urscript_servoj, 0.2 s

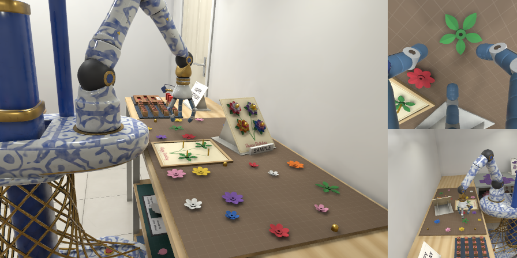R joints -48 26 -19 119 13 37 -1, 393 204 70, 0 -1 -100, 93 37 -1, 67, tips 0 -42 147, 36 21 147, -36 21 147. Torso joints 511. Base. Camera 108 -894 402, 29 90 -32, 96 -28 7
servoj([-0.8302, 0.4496, -0.3255, 2.0837, 0.2195, 0.6492, -0.0203])
rq_move(134)
set_thumb([0.000, -0.042, 0.147])
set_index([0.036, 0.021, 0.147])
set_middle([-0.036, 0.021, 0.147])
set_torso([0.511])
set_base([0.000, 0.000, 0.0000])

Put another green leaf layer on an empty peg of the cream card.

servoj([-0.8483, 0.4624, -0.3125, 2.0729, 0.2342, 0.6381, -0.0376])
set_thumb([0.000, -0.042, 0.146])
set_index([0.036, 0.020, 0.147])
set_torso([0.512])
